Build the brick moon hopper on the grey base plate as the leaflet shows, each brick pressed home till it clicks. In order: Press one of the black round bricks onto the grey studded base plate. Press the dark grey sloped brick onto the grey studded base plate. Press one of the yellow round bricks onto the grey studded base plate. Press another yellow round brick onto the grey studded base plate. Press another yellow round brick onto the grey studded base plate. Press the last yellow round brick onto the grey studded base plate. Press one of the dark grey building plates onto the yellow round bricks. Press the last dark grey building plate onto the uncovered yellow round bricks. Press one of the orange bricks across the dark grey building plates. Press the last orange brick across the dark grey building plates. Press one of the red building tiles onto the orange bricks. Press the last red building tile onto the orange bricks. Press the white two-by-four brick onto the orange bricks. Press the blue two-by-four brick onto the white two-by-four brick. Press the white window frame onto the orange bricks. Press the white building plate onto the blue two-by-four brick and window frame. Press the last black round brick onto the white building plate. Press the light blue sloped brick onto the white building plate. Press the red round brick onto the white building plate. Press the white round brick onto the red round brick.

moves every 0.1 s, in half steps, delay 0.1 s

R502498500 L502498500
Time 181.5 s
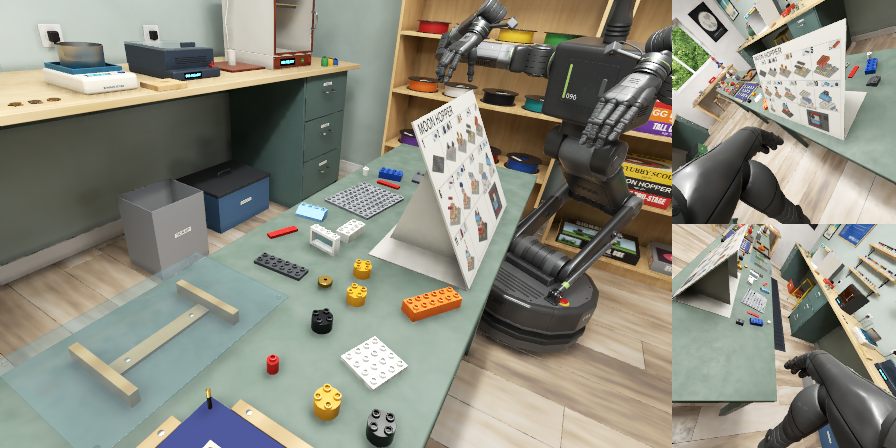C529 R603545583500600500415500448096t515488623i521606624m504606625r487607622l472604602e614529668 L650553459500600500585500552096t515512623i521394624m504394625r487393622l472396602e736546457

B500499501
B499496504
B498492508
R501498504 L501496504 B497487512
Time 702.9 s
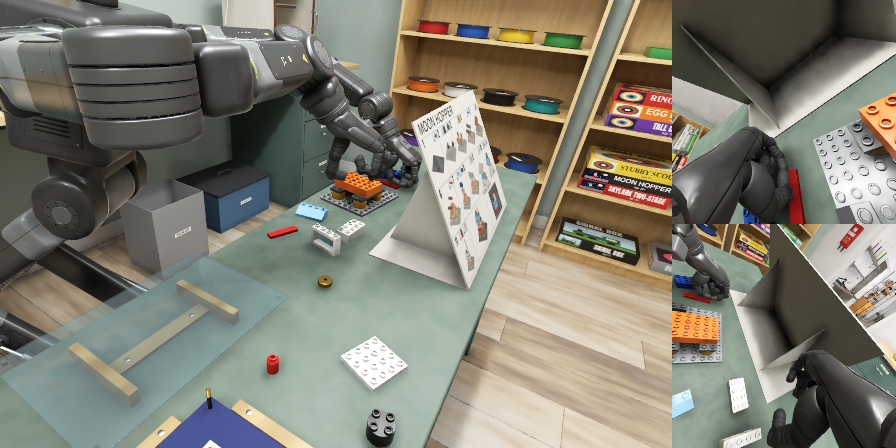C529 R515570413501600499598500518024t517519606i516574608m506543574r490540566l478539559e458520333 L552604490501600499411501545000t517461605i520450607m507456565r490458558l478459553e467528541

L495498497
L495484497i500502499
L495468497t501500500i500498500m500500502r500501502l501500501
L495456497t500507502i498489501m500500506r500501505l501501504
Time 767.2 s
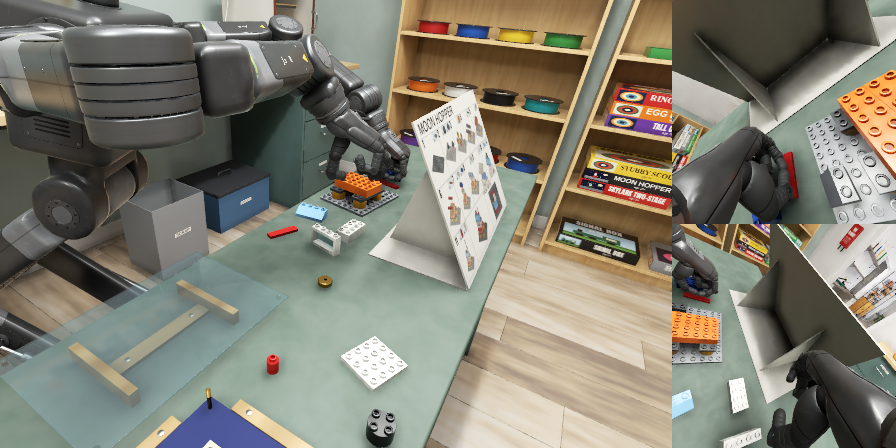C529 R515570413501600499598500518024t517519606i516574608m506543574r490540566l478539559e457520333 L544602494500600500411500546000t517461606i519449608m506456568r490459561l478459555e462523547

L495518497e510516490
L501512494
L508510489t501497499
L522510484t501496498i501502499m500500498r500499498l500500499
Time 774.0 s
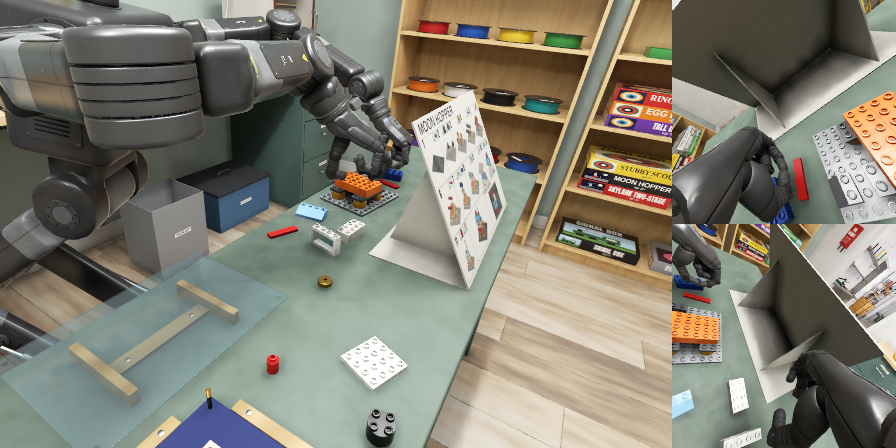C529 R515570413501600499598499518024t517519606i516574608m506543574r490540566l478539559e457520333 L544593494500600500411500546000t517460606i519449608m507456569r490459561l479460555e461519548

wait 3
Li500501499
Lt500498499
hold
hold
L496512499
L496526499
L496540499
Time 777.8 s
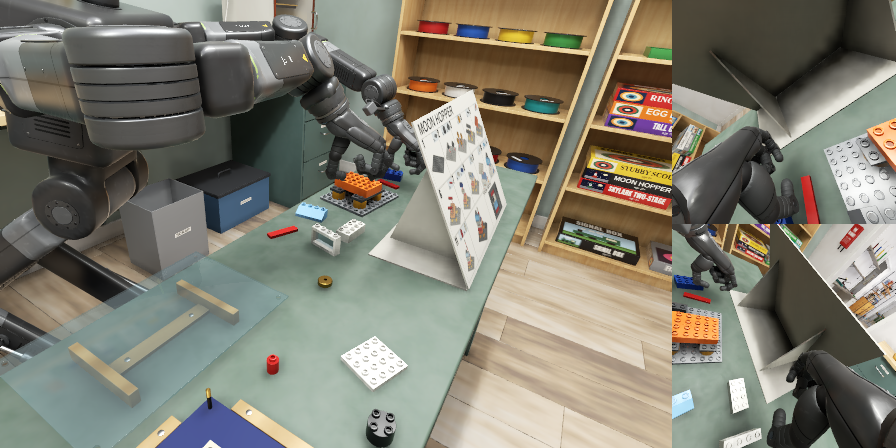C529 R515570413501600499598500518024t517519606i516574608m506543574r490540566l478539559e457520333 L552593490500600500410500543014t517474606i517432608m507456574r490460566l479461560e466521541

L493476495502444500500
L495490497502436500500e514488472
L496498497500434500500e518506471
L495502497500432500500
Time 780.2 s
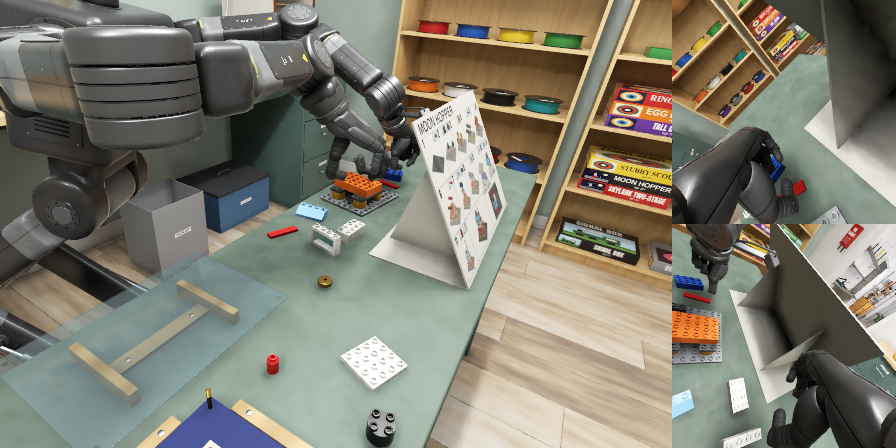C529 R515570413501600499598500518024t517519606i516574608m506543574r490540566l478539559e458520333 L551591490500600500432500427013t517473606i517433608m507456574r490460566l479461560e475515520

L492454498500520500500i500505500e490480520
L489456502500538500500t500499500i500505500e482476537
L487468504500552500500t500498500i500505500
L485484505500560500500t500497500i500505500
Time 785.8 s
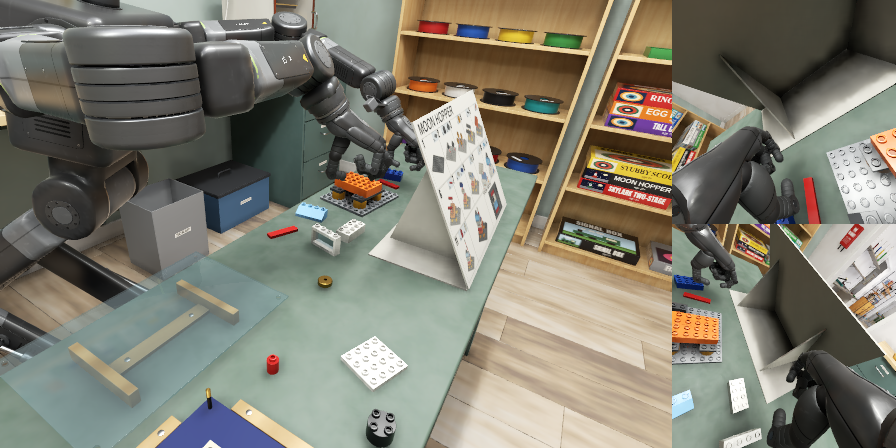C529 R515570413501600499598500518024t517519606i516574608m506543574r490540566l478539559e458520333 L552590490500600500408500538014t518474606i518433607m507456574r490460566l479461560e466519541

L495490497500436500500
L495498497500432500500
L495502497500432500500
L495500497500432500500e524494450
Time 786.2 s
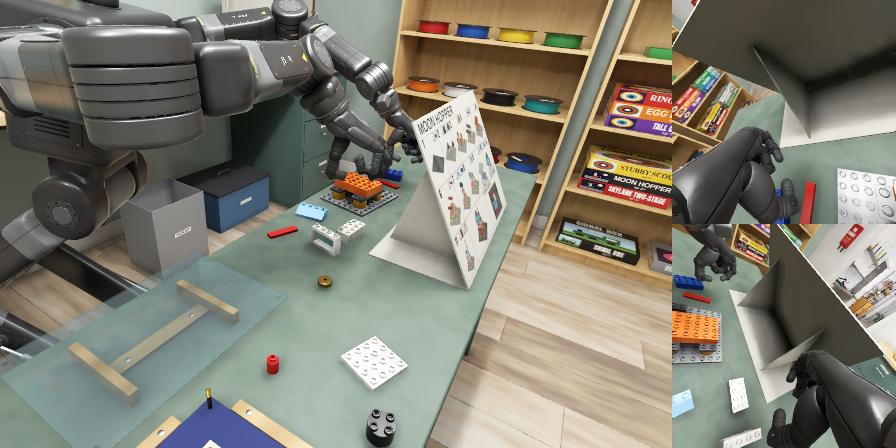C529 R515570413501600499598500518024t517519606i516574608m506543574r490540566l478539559e457520333 L552587490500600500400500497014t517474606i518433607m507456574r490460566l479461560e468512536

L495500497500432500500
L496500497500434500500
L495502497500436500500
L495502497502444500500
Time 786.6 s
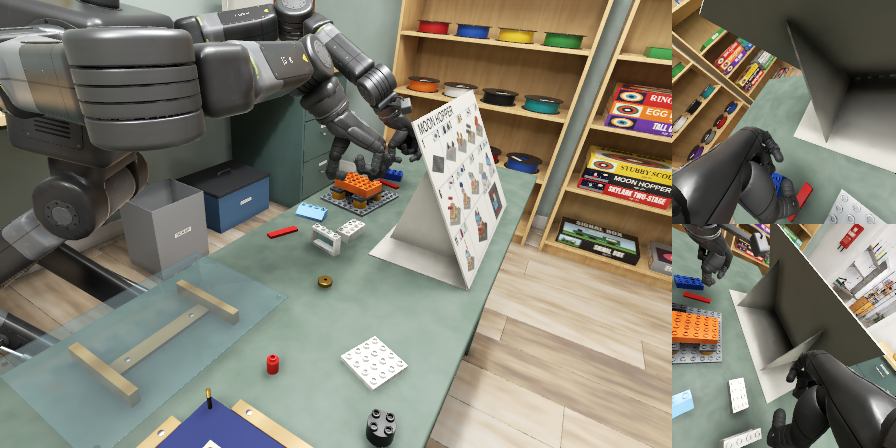C529 R515570413501600499598500518024t517519606i516574608m506543574r490540566l478539559e458520333 L552587490500600500412500452014t517474606i518433607m507456574r490460566l479461560e472510527

L495504497502458500500
L496508499500474500500
L496518499500488500500
L496520499e509520487
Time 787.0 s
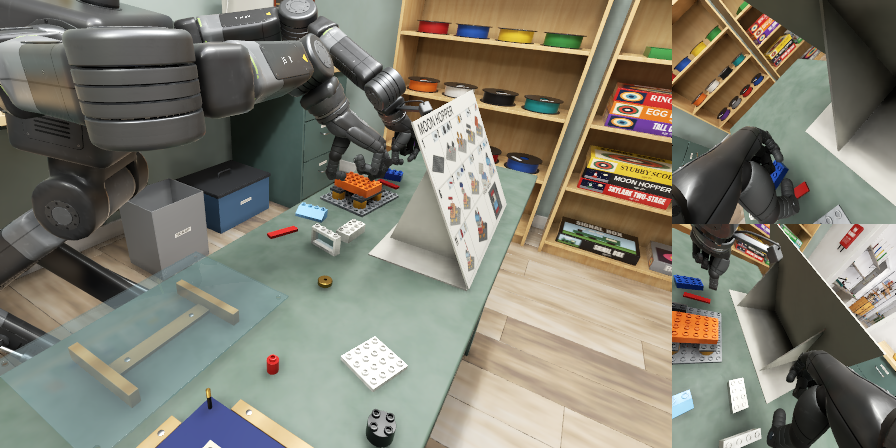C529 R515570413501600499598500518024t517519606i516574608m506543574r490540566l478539559e458520333 L551588490500600500431500428014t517474606i518433607m507456574r490460566l479461560e475512519

L496518497e506516489
L498508498
hold
hold
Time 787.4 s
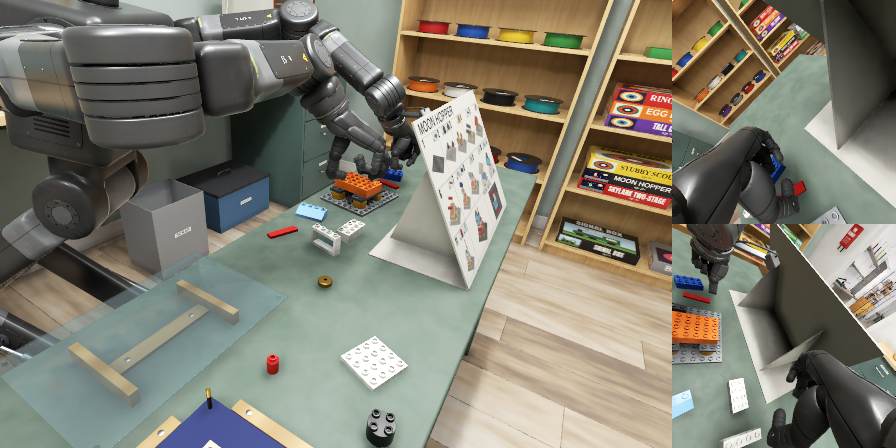C529 R515570413501600499598499518024t517519606i516574608m506543574r490540566l478539559e457520333 L551591490500600500432500427014t517474606i518433607m507456574r490460566l479461560e475513518

hold
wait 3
L496494497t500495500i500504500
L496484499500502500500
L494466499500510500500i500504500
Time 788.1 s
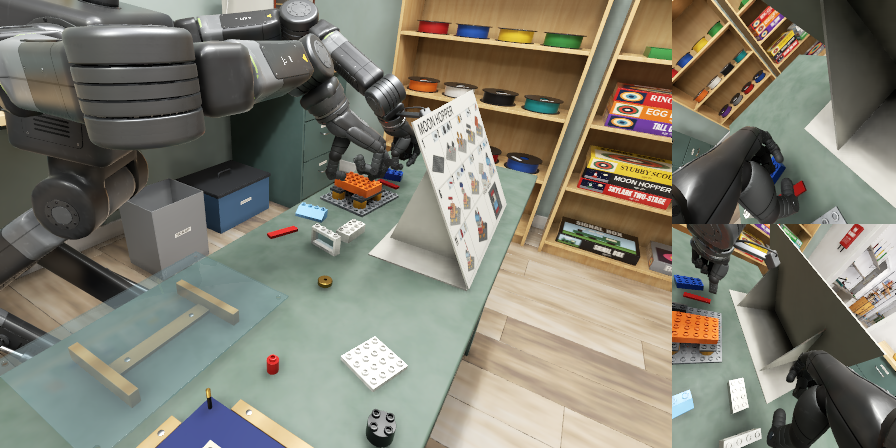C529 R515570413501600499598500518024t517519606i516574608m506543574r490540566l478539559e458520333 L551590490500600500432500427011t517472606i518435607m507456574r490460566l479461560e475513518

L492452500500520500500i500504500
L489454502500536500500t500499500i501504500
L487468504500550500500t500498500i501505500e478484551
L485484505500562500500t500497500i500505500
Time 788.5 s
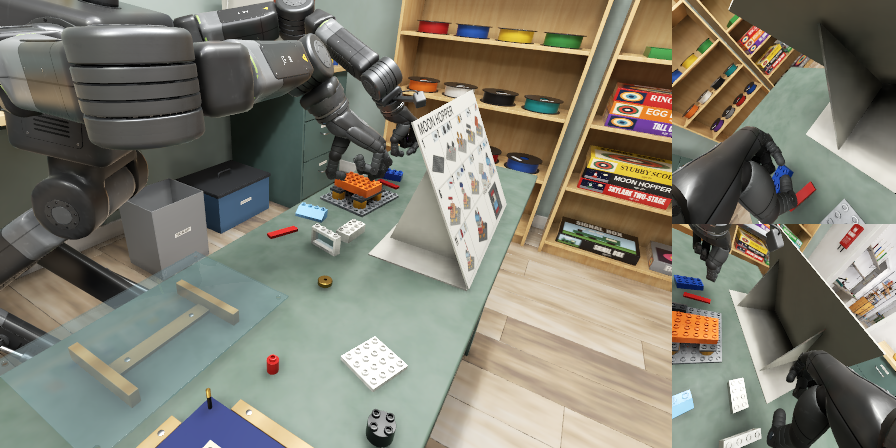C529 R515570413501600499598499518024t517519606i516574608m506543574r490540566l478539559e458520333 L550582491500600500420500440005t518468606i518440607m507456574r490460566l479461560e473508523

L483494505500566500500t500497500i500504500
L483500505500566500500t500497500i500505500
L483502505500568500500t500497500i501505500e472518558
L485502505500568500500t500497500i501505500e476522550
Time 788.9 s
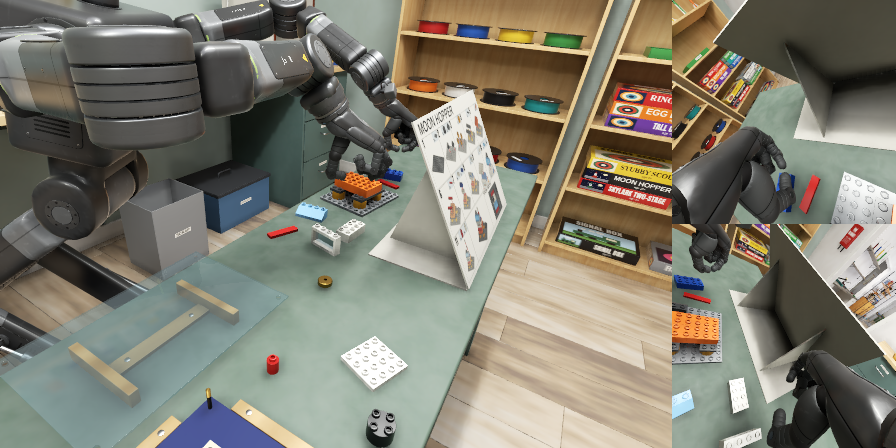C529 R515570413501600499598500518024t517519606i516574608m506543574r490540566l478539559e458520333 L547581492500600500402500481000t518465606i519445608m507456574r490460566l479461560e466507536

L483500505498568500500t500497500e479526545
L483500503498564500500t500497500e480528539
L483504503500562500500t500496500
L487514504500548498500t500496500
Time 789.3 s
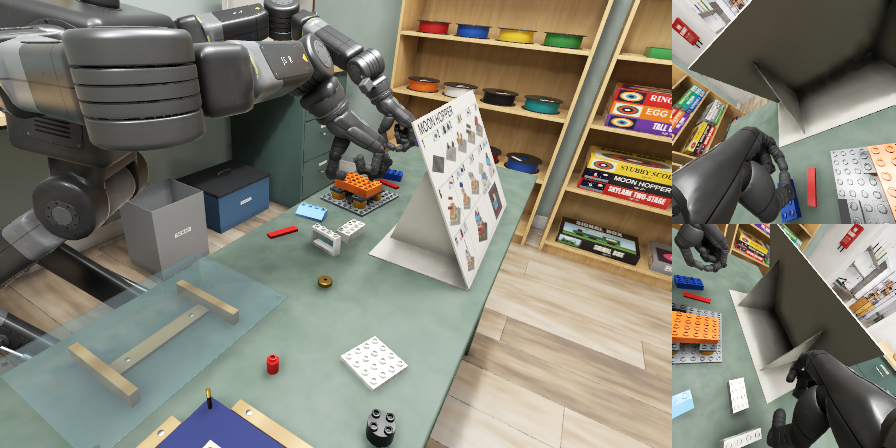C529 R515570413501600499598499518024t517519606i516574608m506543574r490540566l478539559e458520333 L545581493500600500404500527000t518462607i520449608m507456574r490460566l479461560e461510545

L489528502500534500500t500498500
L492548498500518500500t500498498i500503498m500500499r500500499l500500499
L495558497m500500497r500500497l500500497
L495550497
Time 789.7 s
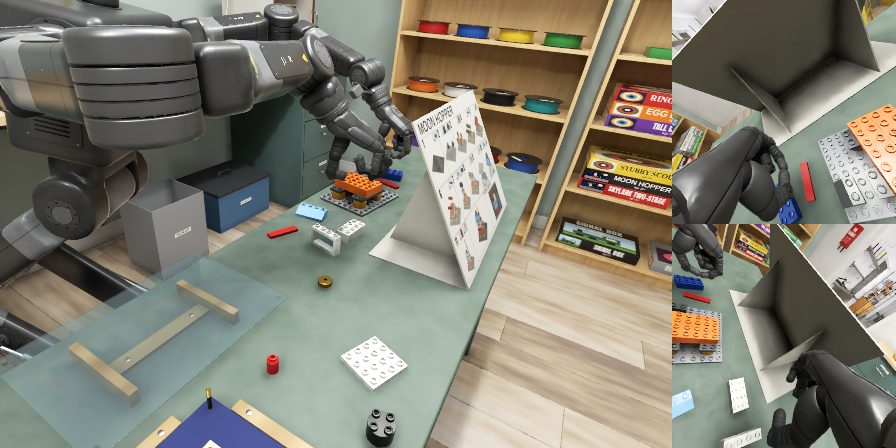C529 R515570413501600499598500518024t517519606i516574608m506543574r490540566l478539559e458520333 L544588494500600500412500547000t517460606i519449608m507456574r490460565l479461559e460516549

L495530497m500500497r500500497l501500497
L495514497m500500497r500499498l500499498
Lm500500497r500499498
hold
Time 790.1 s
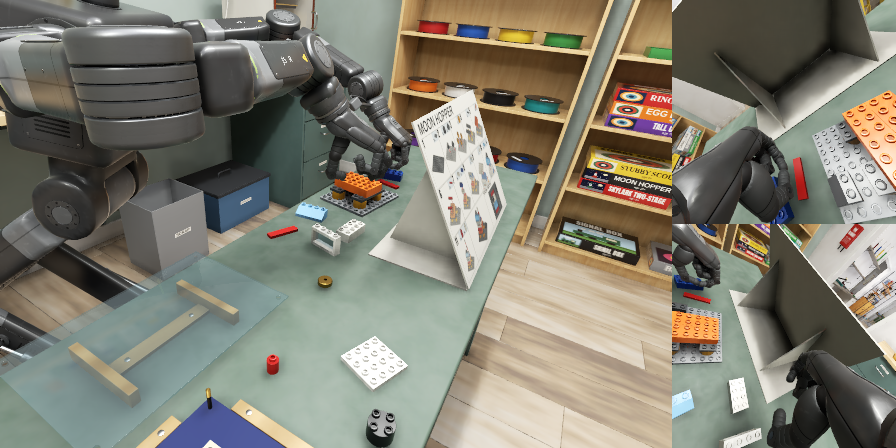C529 R515570413501600499598499518024t517519606i516574608m506543574r490540566l478539559e458520333 L544593494500600500412500547000t517461606i519449607m507456570r490460562l479460556e461519548

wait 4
L496514497e508510491
L498528498
L496540497
L495542497
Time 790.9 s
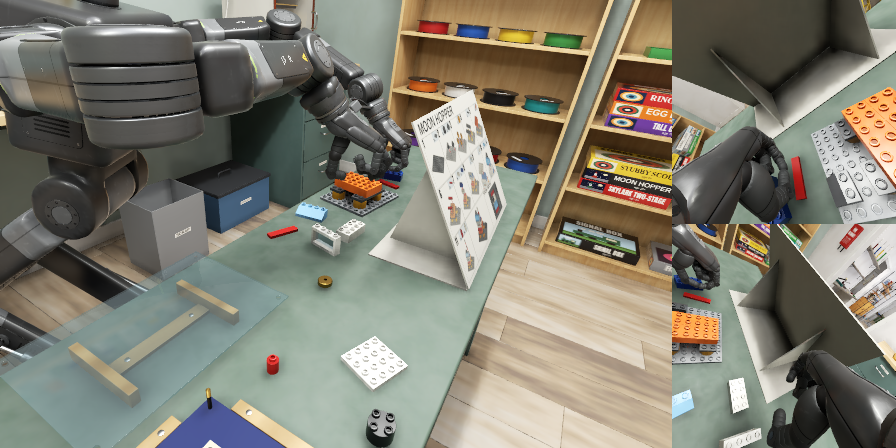C529 R515570413501600499598499518024t517519606i516574608m506543574r490540566l478539559e457520333 L544596494500600500412500547000t517461606i519449607m507456568r490459561l478460555e461519548

L495536497i501502499
L495530497t501499499
L495522497i500501499
L495518497
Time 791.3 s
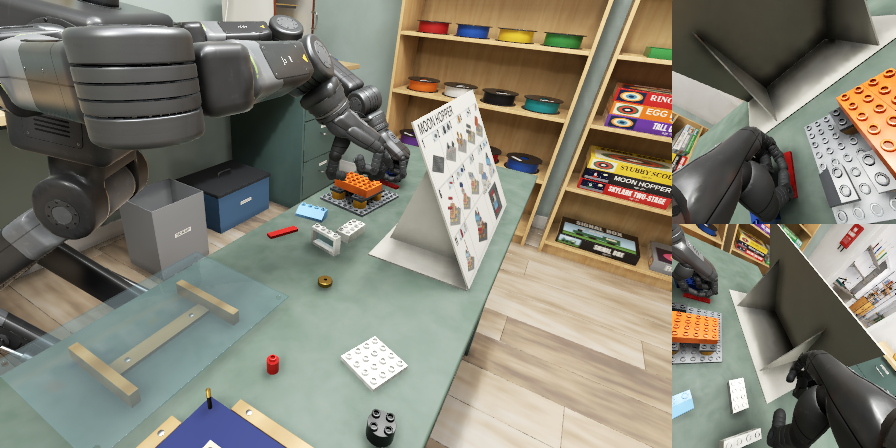C529 R515570413501600499598500518024t517519606i516574608m506543574r490540566l478539559e457520333 L544603494500600500412500547000t517461606i520449608m507456568r490459561l478460555e463523547

L501512494t500498499
L510510492t500496499i500502500m500500499r500499499l501500499
L523510484m500500498r500499498l501500498
L533510480i500503500m500500497r500499498l500499498
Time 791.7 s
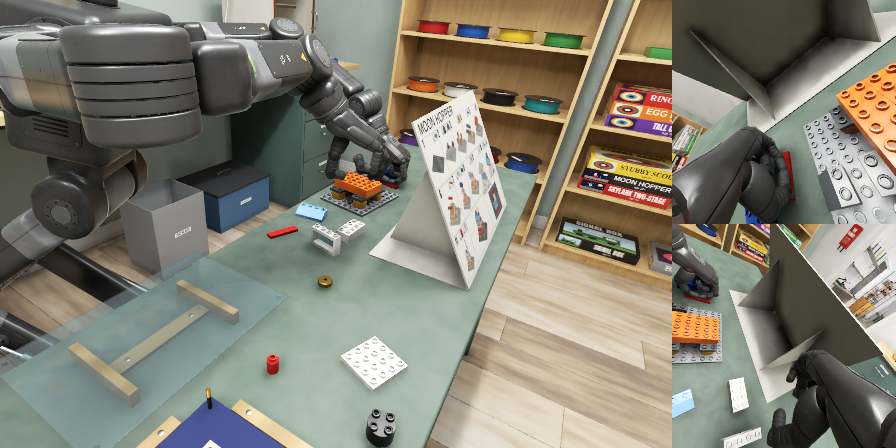C529 R515570413501600499598499518024t517519606i516574608m506543574r490540566l478539559e458520333 L545604493501600499412501547000t518461605i520450606m507456568r490459561l478460555e464524545

L528510481r500499498l500499498
L517510487m500499498
L505510493r499500499
L499508496
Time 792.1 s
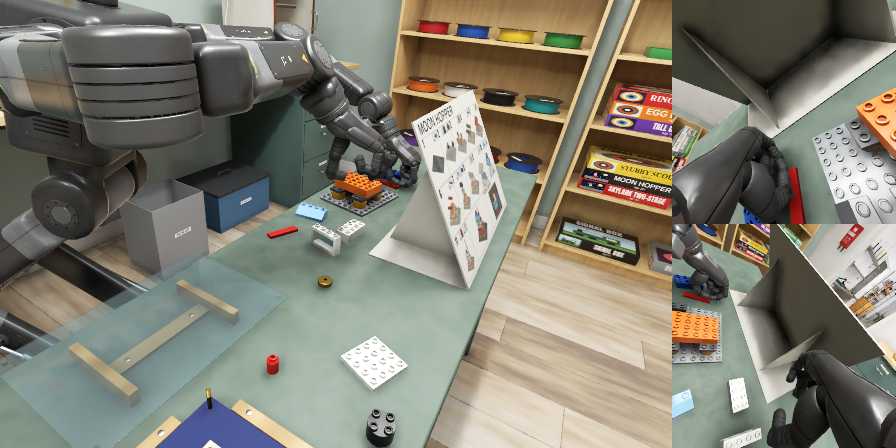C529 R515570413501600499598500518024t517519606i516574608m506543574r490540566l478539559e458520333 L552604490500600499411501546000t517461605i520451607m507456565r490458558l478459553e467527540

L495496497
L495484497e503498496
L495468497t501500500i500498500m500500502r500500501l501501501e500492500
L495456495t500507500i498489500m500503504r501502503l500500503e500488500
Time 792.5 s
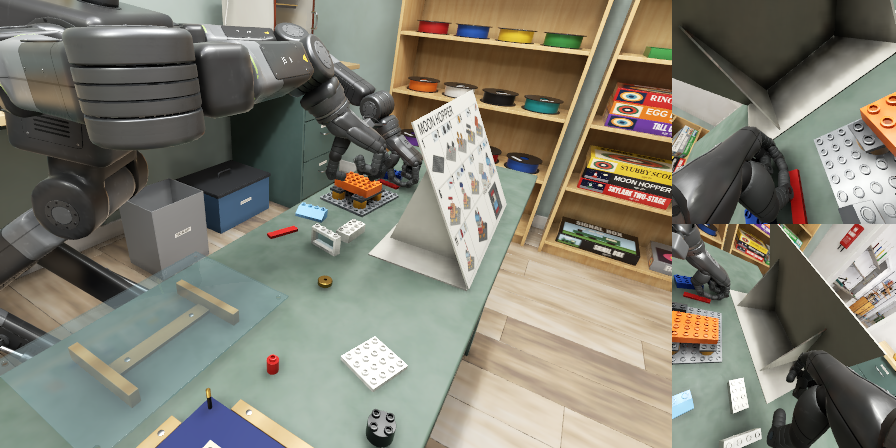C529 R515570413501600499598500518024t517519606i516574608m506543574r490540566l478539559e458520333 L552604490500600500411500547000t517461606i519450607m507455565r490458558l478459553e468526540

L495468497t500511501i498484500m500503506r500501507l500501504
Lt500511501i498486501m499500507r500501506
L495500497i499492500m499499506r500500504
Lt500503500r500500502l500500502
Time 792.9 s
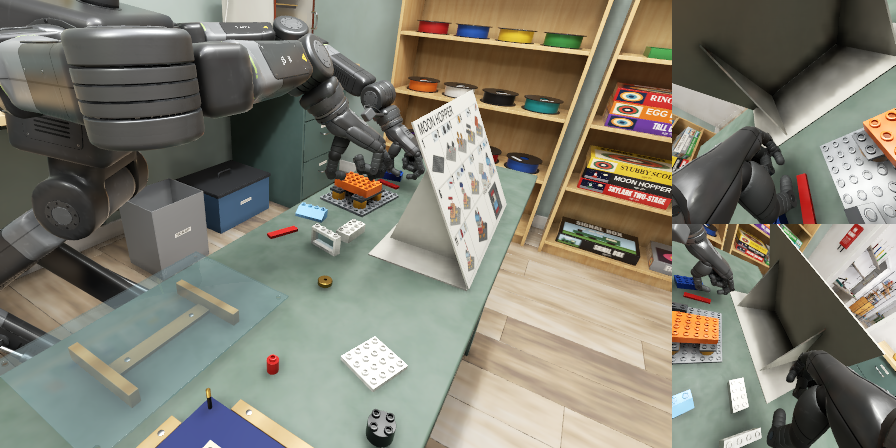C529 R515570413501600499598499518024t517519606i516574608m506543574r490540566l478539559e458520333 L552598490500600500412500547009t517470607i518435608m507458571r490460564l478460556e467523541

L495500497
L496496497
L496488497
L495474497500494500500l501501501
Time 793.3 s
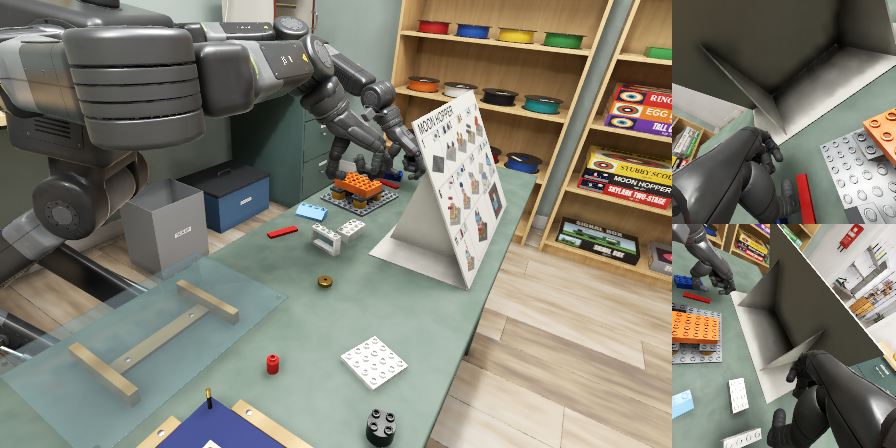C529 R515570413501600499598499518024t517519606i516574608m506543574r490540566l478539559e458520333 L552598490500600500412500547014t517473607i517432608m506457574r490460566l478460558e467523541

L495458497500486500500
L495452497500472500500
L495460497502458500500
L493476496502444500500
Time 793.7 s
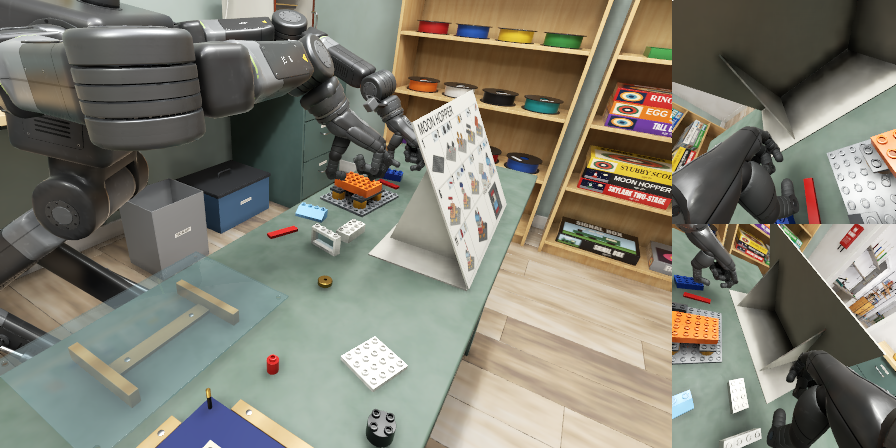C529 R515570413501600499598500518024t517519606i516574608m506543574r490540566l478539559e458520333 L552590490500600499407500538014t517474607i517432608m506457574r490460566l479461559e466518541

L495490497502436500500e513492474
L495500497500432500500e521502465
L495502497500432500500
L495500497500432500500
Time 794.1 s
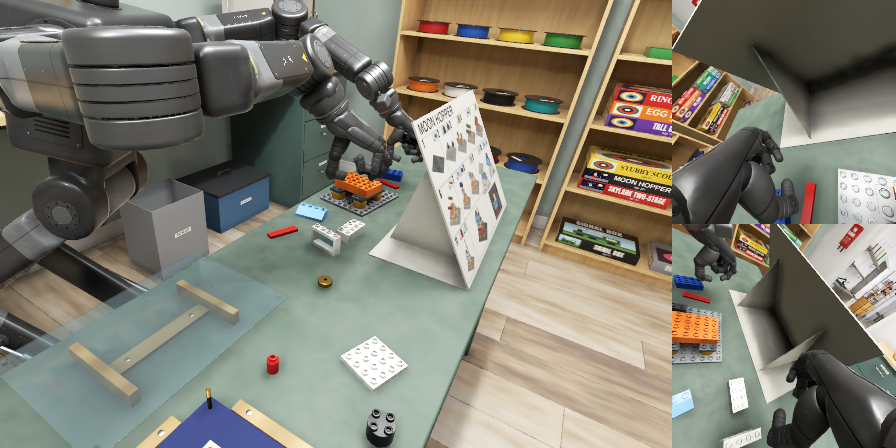C529 R515570413501600499598500518024t517519606i516574608m506543574r490540566l478539559e458520333 L552587490500600500400500497014t517474607i517432608m506457574r490460566l479461559e468512536

L496500497500432500500
L495502497500434500500e525508446
L495502497500436500500
L495500497500444500500
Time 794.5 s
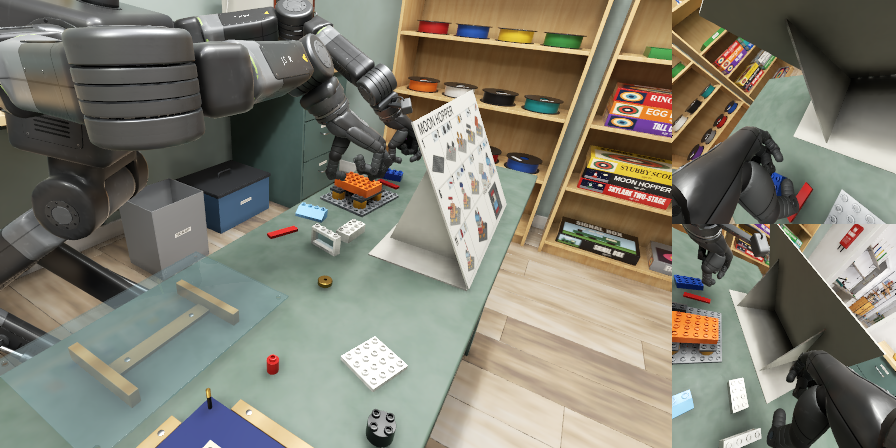C529 R515570413501600499598500518024t517519606i516574608m506543574r490540566l478539559e458520333 L551587490500600500412500452014t517474607i517432608m506457574r490460566l479461559e472511527

L496504497500458500500
L496510499502474500500
L496518499
L496520499
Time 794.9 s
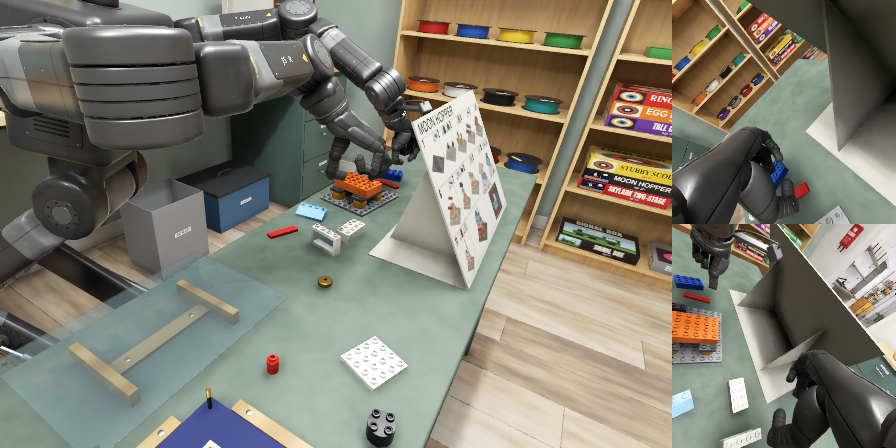C529 R515570413501600499598500518024t517519606i516574608m506543574r490540566l478539559e458520333 L551588490500600500431500428014t517474607i517432608m506457574r490460566l479461559e475513520

L496516497500500500500
L496510497
hold
hold
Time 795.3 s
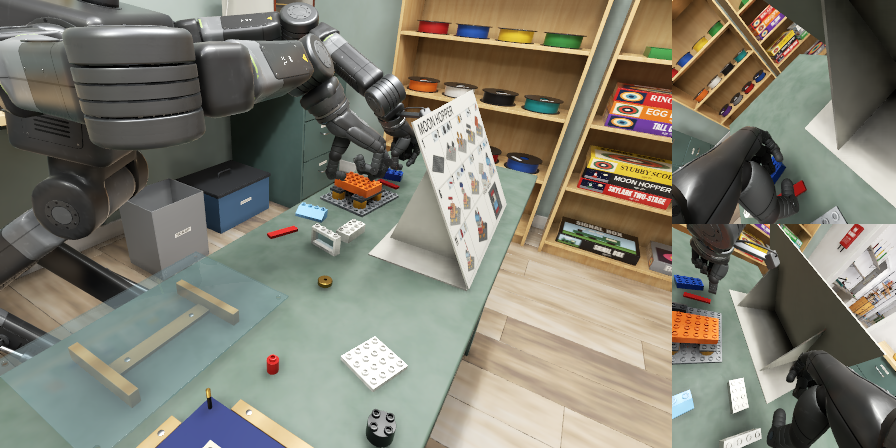C529 R515570413501600499598500518024t517519606i516574608m506543574r490540566l478539559e458520333 L551591490500600500432500426014t517474607i517432608m506457574r490460566l479461559e475515519

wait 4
L496494499t500495499i500505500
L496484499500502500500e500496498
L494464499500510500500t500496500
L492450498500520500500t500498500i500505500
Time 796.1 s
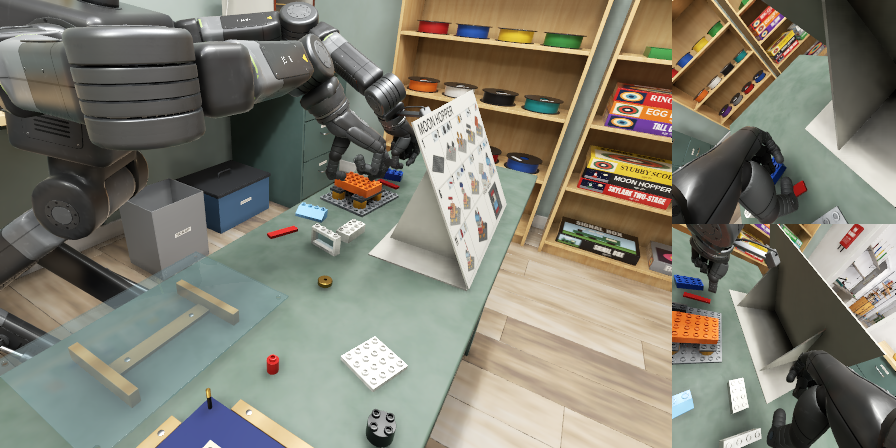C529 R515570413501600499598500518024t517519606i516574608m506543574r490540566l478539559e458520333 L551590490500600500432500427009t517470606i518436608m506457574r490460566l479461559e475514519

L490454500500536500500i501505500
L487470504500552500500t500498500i501505500
L485486505500562500500t500497500i501505500e473498562
L485494505500564500500t500497500i500505500e472504562
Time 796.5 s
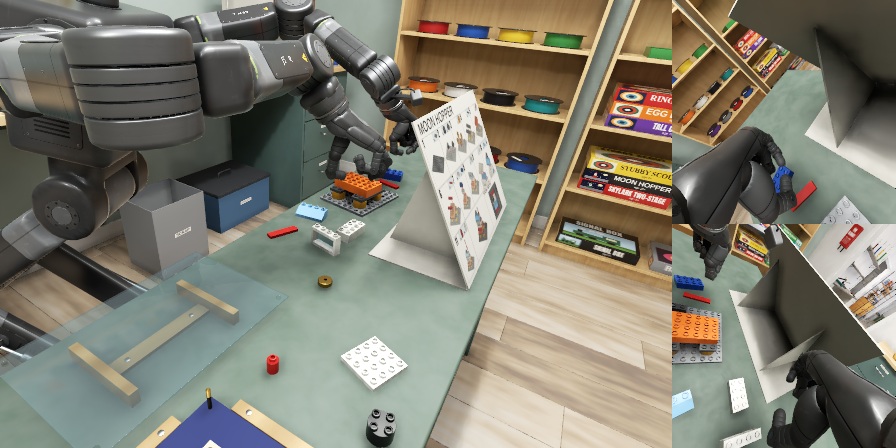C529 R515570413501600499598499518024t517519606i516574608m506543574r490540566l478539559e458520333 L550582491500600500417500445004t517468606i518441608m506457574r490460566l479461559e471508527

L485500505500566500500t500497500i500505500e472510558
L485502505500568500500t500497500i500505500e472520558
L485500505498568500500t500497500e473520552
L483502505498566500500t500497500
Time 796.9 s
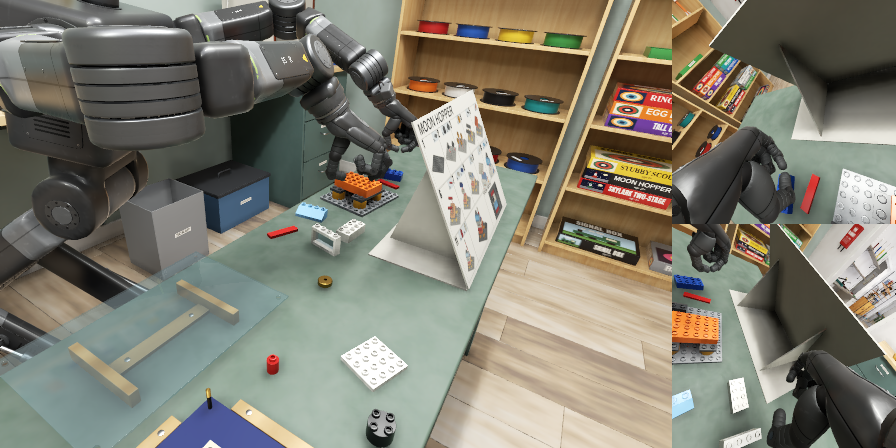C529 R515570413501600499598500518024t517519606i516574608m506543574r490540566l478539559e458520333 L547581492500600500401500488000t517464607i519446608m506457574r490460566l479461559e465508539

L483500505500566498500t500497500i500502499
L485502503500560498500t500496500
L487514504500548500500t500495500
L489528502500534500500t500499499i500503499m500500499
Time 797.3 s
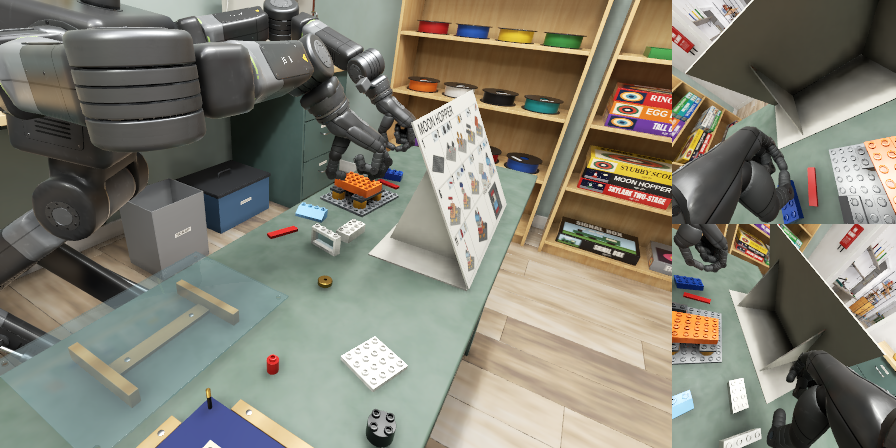C529 R515570413501600499598499518024t517519606i516574608m506543574r490540566l478539559e458520333 L545581493500600500405500532000t517461607i519448608m506457574r490460566l479461559e460512548

L492548498500518500500t501498498i501504498m500500497r500500498l500500498
L495558497r500500497e512534492
L495550497m500500497r500500497l500500497e512528490
L495530497m500500497r500500497l500499498e510520492
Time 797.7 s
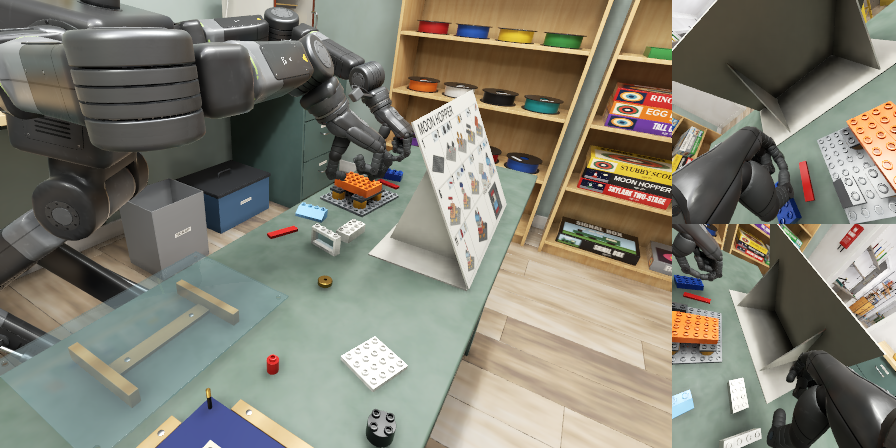C529 R515570413501600499598500518024t517519606i516574608m506543574r490540566l478539559e458520333 L544589494500600500412500547000t518460606i519449608m506457572r490460564l479461558e460518549

L495516497t500498499r500499498
Lm500499498r500499498l501500499
L495500497
Li500502499
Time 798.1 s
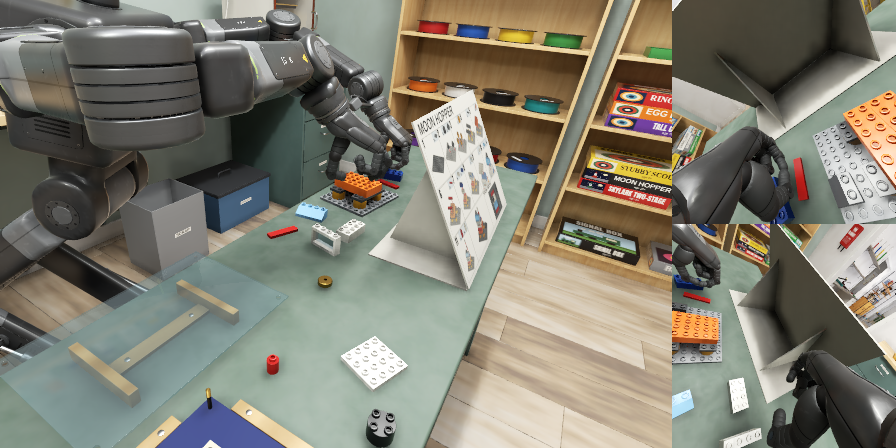C529 R515570413501600499598500518024t517519606i516574608m506543574r490540566l478539559e458520333 L544593494500600500411500546000t518460606i520449608m506457569r490459561l478460555e461519548

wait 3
Li500501499
Lt500499499
hold
hold
L496514497
L496528497
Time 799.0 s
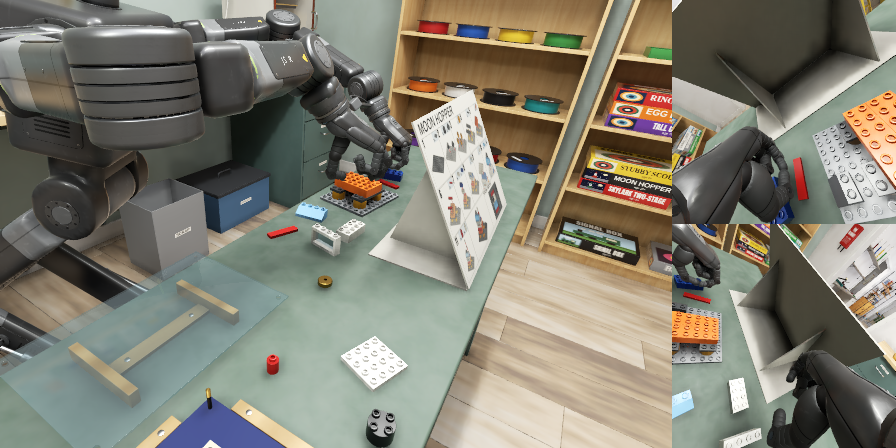C529 R515570413501600499598500518024t517519606i516574608m506543574r490540566l478539559e458520333 L544593494500600500411500546000t517461606i519449608m506456568r490459561l479460555e461519548

L496542497
L496542497
L495538497
L495528497t500498499
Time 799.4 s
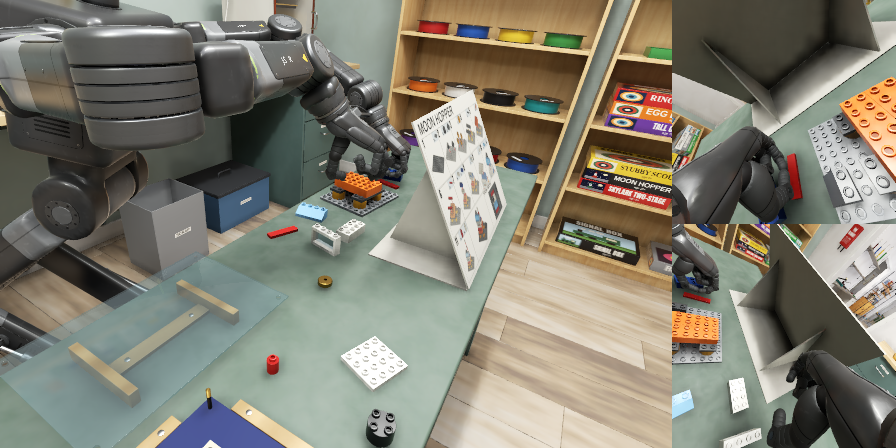C529 R515570413501600499598500518024t517519606i516574608m506543574r490540566l478539559e458520333 L544600494500600500411500546000t517461606i519449608m506456568r490459561l479460555e462523548

L495522497
L497518495
L501512494
L506510491t501497499i501502500
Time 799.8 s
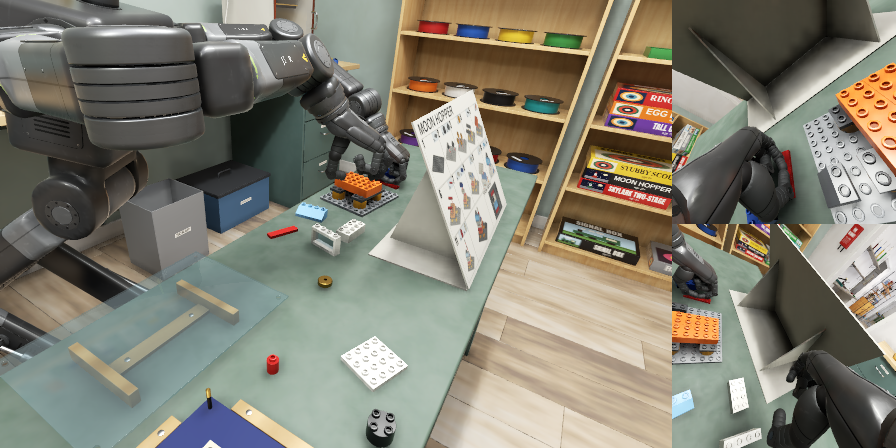C529 R515570413501600499598499518024t517519606i516574608m506543574r490540566l478539559e458520333 L544604494501600499411501546000t517461606i519450607m506456568r490459561l479460555e463525547

L522510484t501496498i501502499m500500499r500499498l500499499e522518470
L533510478i500503499m500500498l500499498e529522459
L529510479m500500497r500499498e526524462
L517510485r500499498l500500498
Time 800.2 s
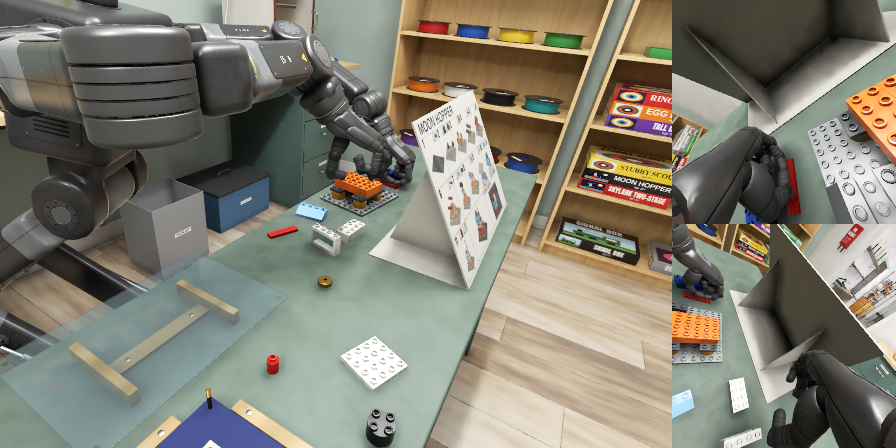C529 R515570413501600499598499518024t517519606i516574608m506543574r490540566l478539559e458520333 L549604492501600499411501546000t517461605i520450606m506456567r490458560l479459554e466526543

L505510493
L498506498
L495496497
L495484497
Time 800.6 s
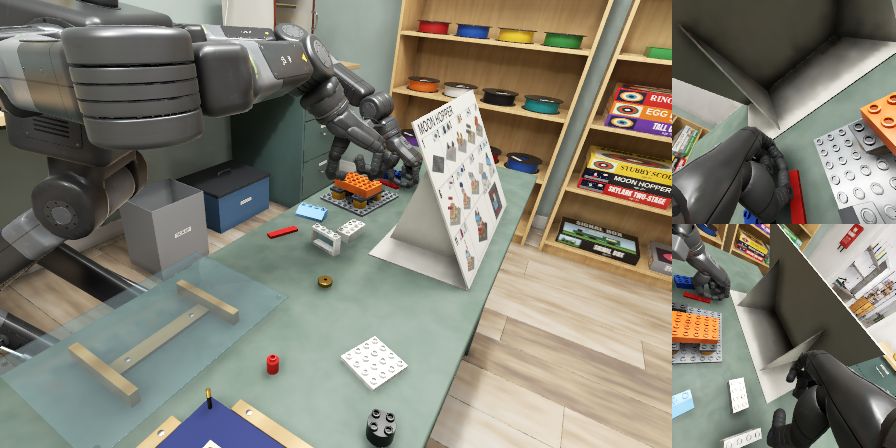C529 R515570413501600499598499518024t517519606i516574608m506543574r490540566l478539559e458520333 L552604490500600499411501546000t517461605i520450606m506456565r490458558l478459552e468527540

L495466497t501500500i500498500m500500502r500501501l500500501
L495456497t500507502i499489501m500502504r500502503l500501503
L495468497t500510500i498484501m500501507r500502507l501502507
L495488497t499511501i498486501m500500505
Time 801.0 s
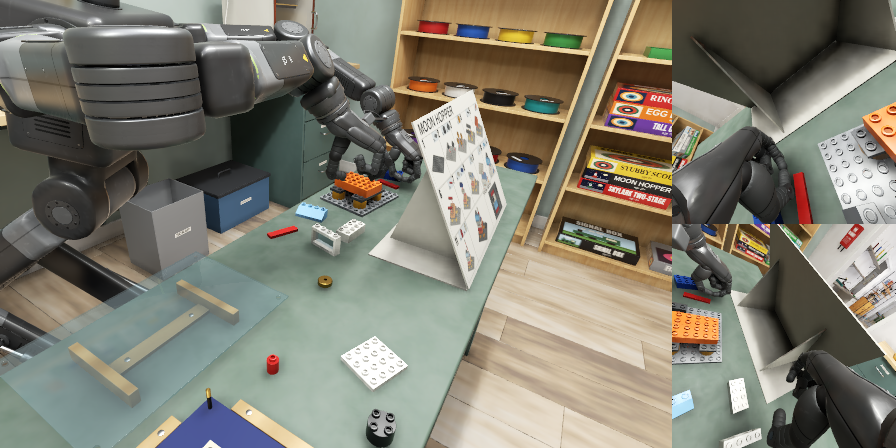C529 R515570413501600499598500518024t517519606i516574608m506543574r490540566l478539559e457520333 L552599490500600500411500546000t518462606i519447607m506457567r490459559l478460553e467525541

Lt500508500m500499505r500500504
Lt500504500r500500502
hold
L495496497
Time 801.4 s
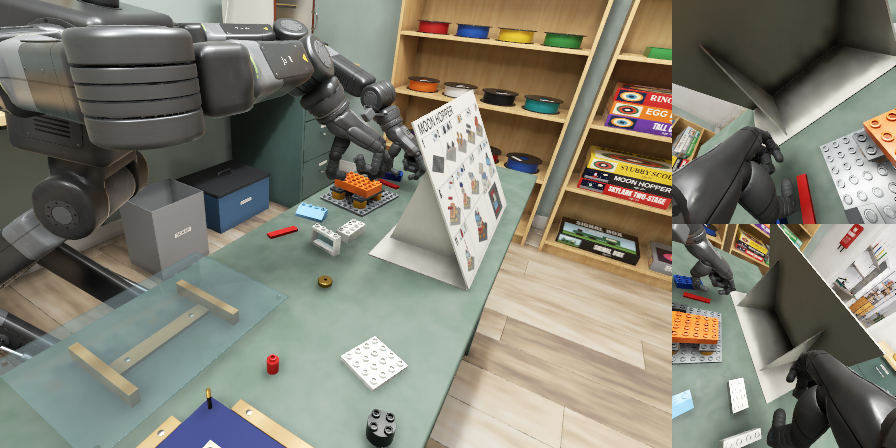C529 R515570413501600499598500518024t517519606i516574608m506543574r490540566l478539559e457520333 L552598490500600500411500546014t517473606i517433608m506457574r490460565l479461559e467524541

L495490497
L496474497500496500500
L496456497500486500500e501476494
L495450497500472500500
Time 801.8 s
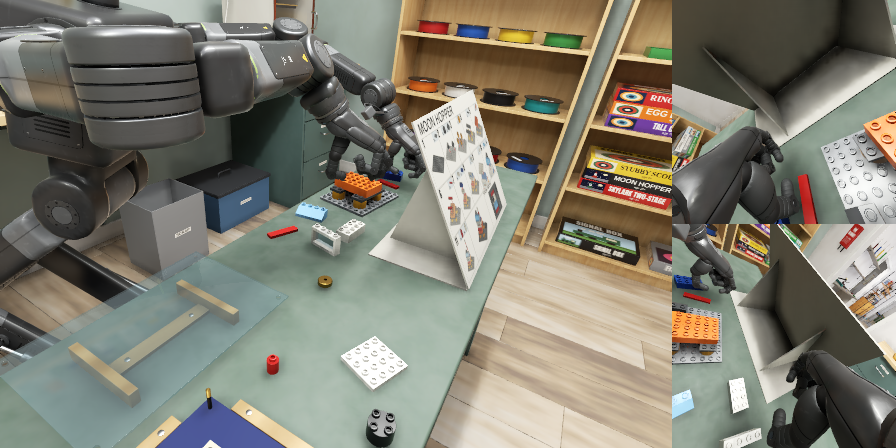C529 R515570413501600499598500518024t517519606i516574608m506543574r490540566l478539559e457520333 L552596490500600500411500546014t517474606i517432608m506457574r490460566l479461559e466523541

L493460495502456500500
L495478497502444500500
L495490497502436500500
L495498497500432500500e518506471
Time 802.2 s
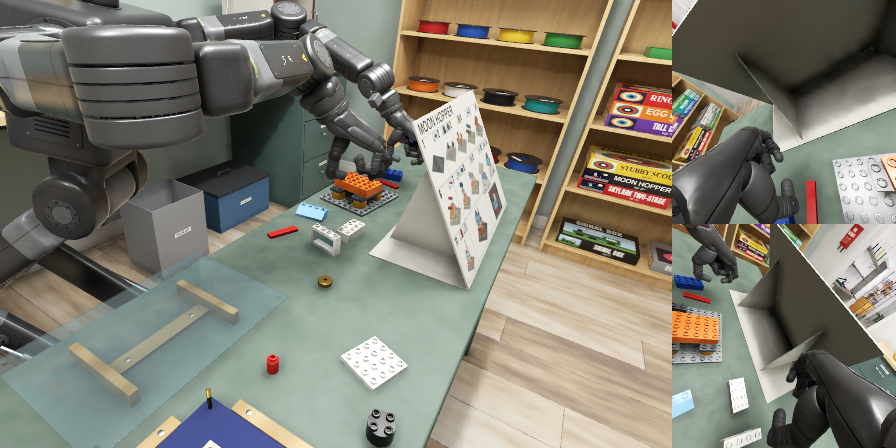C529 R515570413501600499598499518024t517519606i516574608m506543574r490540566l478539559e457520333 L552587490500600500402500520014t517474606i517432608m506457574r490460566l479461559e466513539

L495500497500432500500
L495502497500432500500
L496500497500432500500
L495502497500434500500e525504444
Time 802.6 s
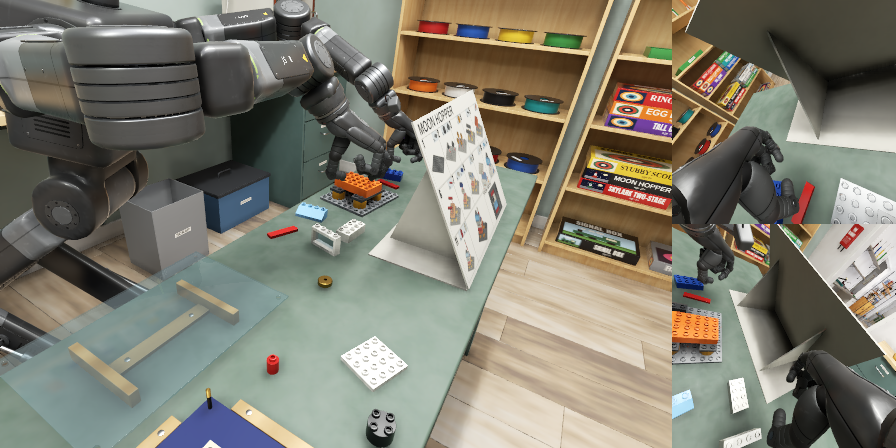C529 R515570413501600499598500518024t517519606i516574608m506543574r490540566l478539559e458520333 L552587490500600500404500473014t517474606i517432608m506457574r490460566l479461559e470512533

L495502497500436500500
L495500497502446500500
L496502497502460500500
L496510499500474500500
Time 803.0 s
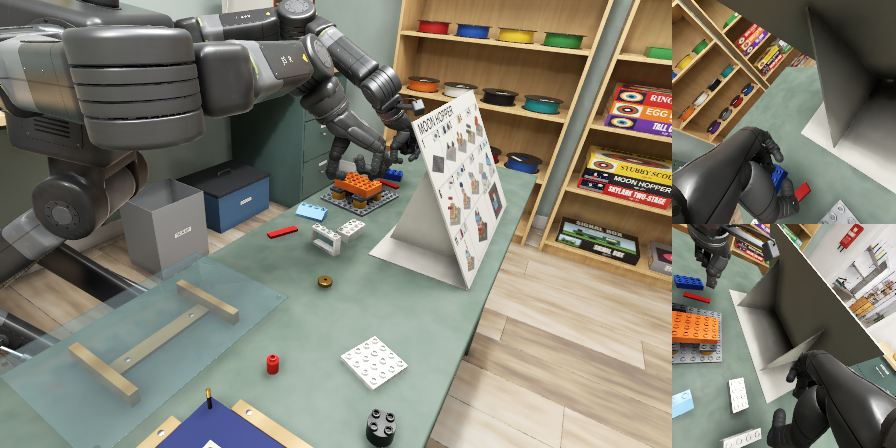C529 R515570413501600499598500518024t517519606i516574608m506543574r490540566l478539559e458520333 L551587490500600500424500435014t517474606i517432608m506457574r490460566l479461559e474512523

L496518499500488500500
L496520499
L496516497
L496510497
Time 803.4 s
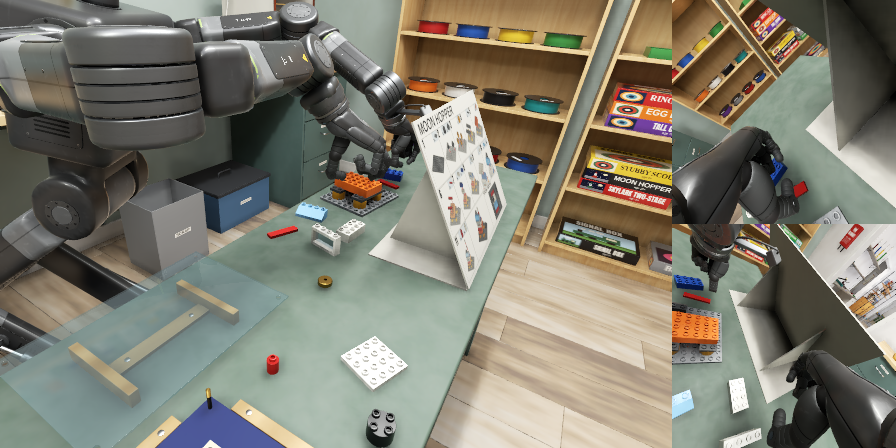C529 R515570413501600499598500518024t517519606i516574608m506543574r490540566l478539559e458520333 L551590490500600500432500427014t517474606i517432608m506457574r490460566l479461559e475515519

hold
hold
hold
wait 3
L498492500t500495500i501505499
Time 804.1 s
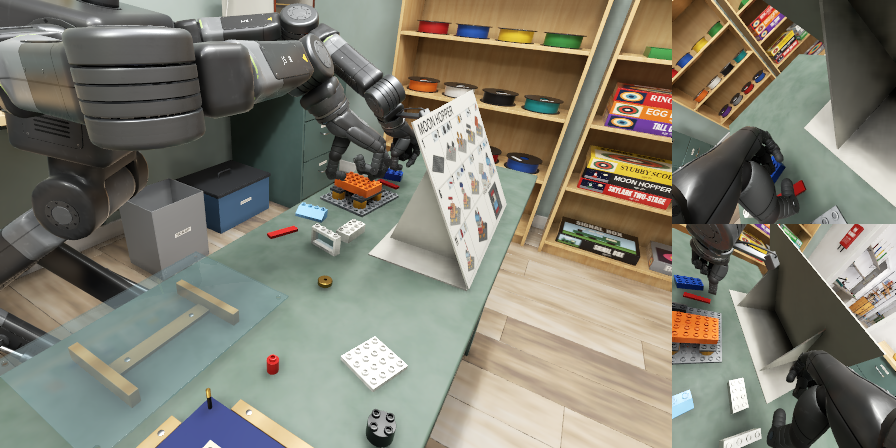C529 R515570413501600499598500518024t517519606i516574608m506543574r490540566l478539559e458520333 L551591490500600500432500427014t517474606i517432608m506457574r490460566l479461559e475515519

L498482500
L496464499500508500500i500505500
L492452498500520500500i500505500
L487454502500538500500t500499500i500505500e482476539
